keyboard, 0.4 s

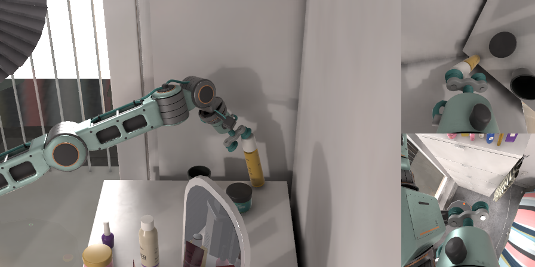R -671 852 767, 47 82 32, 55 1 -83, 40. L 85 943 1389, 54 83 13, -81 56 -20, 40. Camera 1091, -1 55 83, 100 1 0

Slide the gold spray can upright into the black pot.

L> a22 f5 s5 k2 j8
